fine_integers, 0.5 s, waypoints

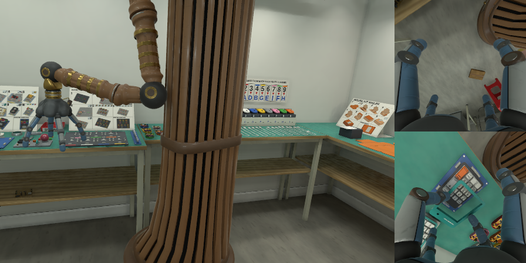R 416 -449 869, 1 0 -100, 33 94 1, 72, tips 0 -46 178, 116 0 177, -1 45 178, -116 0 177. L 199 538 915, 0 0 -100, 0 -100 0, 195, tips 0 110 179, 110 0 179, 0 -110 179, -110 0 179. Base. Camera -1024 770 1276, 75 -61 -25, -62 -79 7
41639,-44915,86886,5322,30881,62,7189,0,-4622,17795,11551,4,17699,-68,4527,17765,-11568,20,17717,19861,53766,91527,-31409,2,25,19540,0,10977,17882,10981,0,17880,0,-10984,17878,-10984,2,17878,0,0,0

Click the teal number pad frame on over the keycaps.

37981,-45963,84565,5351,30980,19,5713,0,-3671,17487,11529,4,17707,-9,3402,17356,-11510,19,17748,19864,53765,91527,-31412,2,34,19540,0,10979,17881,10985,0,17878,0,-10986,17877,-10984,1,17878,-10,-11,-1
